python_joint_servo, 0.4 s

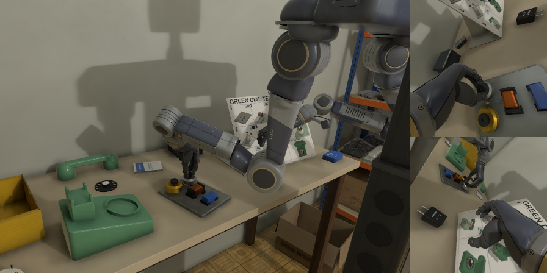R joints -51 -26 31 124 45 -54 -52, 330 -41 113, 30 20 -93, 36 88 30, 63, tips 14 7 125, 24 85 125, 6 86 126, -9 40 66, -21 39 59. L joints 16 12 18 93 34 -105 -85, 399 276 52, 0 0 -100, -49 87 0, 17, tips 16 -30 125, 24 -61 125, 6 -62 125, -10 -43 56, -22 -42 51. Torso joints 640. Base. Camera -301 748 489, 75 -57 -34, -59 -81 5
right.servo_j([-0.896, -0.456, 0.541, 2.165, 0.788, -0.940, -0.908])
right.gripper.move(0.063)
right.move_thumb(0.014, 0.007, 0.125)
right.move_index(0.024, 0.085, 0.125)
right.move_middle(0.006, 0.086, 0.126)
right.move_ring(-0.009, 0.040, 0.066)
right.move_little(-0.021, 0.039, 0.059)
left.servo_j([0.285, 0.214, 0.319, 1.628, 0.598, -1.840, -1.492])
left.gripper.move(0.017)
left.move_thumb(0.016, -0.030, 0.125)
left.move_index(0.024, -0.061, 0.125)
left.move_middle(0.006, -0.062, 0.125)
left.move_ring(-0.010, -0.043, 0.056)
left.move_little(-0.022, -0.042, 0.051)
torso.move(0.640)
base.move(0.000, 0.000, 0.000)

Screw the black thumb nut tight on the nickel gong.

right.servo_j([-0.895, -0.459, 0.539, 2.167, 0.789, -0.938, -0.908])
right.move_thumb(0.015, 0.007, 0.125)
right.move_index(0.024, 0.086, 0.125)
right.move_ring(-0.010, 0.040, 0.066)
right.move_little(-0.021, 0.040, 0.060)
left.servo_j([0.231, 0.070, 0.336, 1.777, 0.583, -1.611, -1.161])
left.gripper.move(0.030)
left.move_thumb(0.015, -0.022, 0.124)
left.move_index(0.024, -0.070, 0.125)
left.move_middle(0.006, -0.070, 0.125)
left.move_ring(-0.010, -0.043, 0.059)
left.move_little(-0.021, -0.040, 0.054)
